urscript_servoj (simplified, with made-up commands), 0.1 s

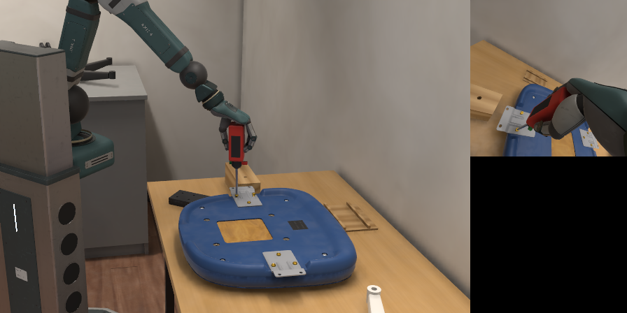R joints 66 8 128 4 3, 274 -429 222, 5 -3 -100, 38 -93 4, 36, tips 16 20 124, 21 70 125, 4 71 125. Torso joints 560. Base. Camera -1139 -1267 787, 81 48 -34, 52 -85 3
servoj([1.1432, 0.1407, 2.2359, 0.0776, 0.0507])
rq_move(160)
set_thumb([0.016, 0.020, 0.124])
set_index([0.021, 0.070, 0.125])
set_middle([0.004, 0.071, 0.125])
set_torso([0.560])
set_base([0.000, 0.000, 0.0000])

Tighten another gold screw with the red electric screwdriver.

servoj([1.1473, 0.1490, 2.2389, 0.0675, 0.0587])
rq_move(200)
set_thumb([0.019, 0.058, 0.110])
set_index([0.020, 0.044, 0.115])
set_middle([0.005, 0.058, 0.121])
set_base([0.000, 0.000, 0.0003])
